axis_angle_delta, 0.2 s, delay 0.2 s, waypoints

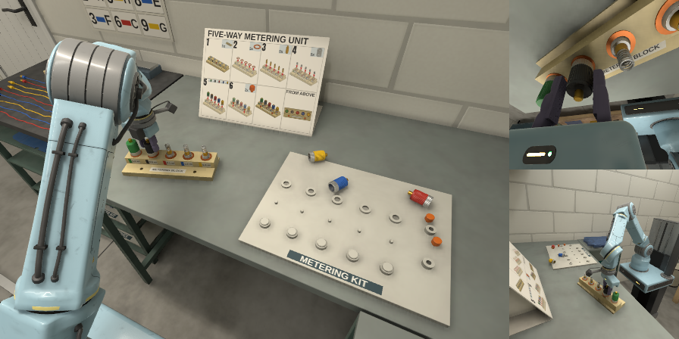R 565 246 76, 1 0 -100, -6 -100 -1, 37. Base. Camera 118 -313 599, 63 33 -70, 42 -91 -5

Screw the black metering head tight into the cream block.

position: 0.1 0.0 0.0; rotation: 0.12 0.20 0.97 0.2; gripper: 2.0
base: 0.0 0.0 0.0
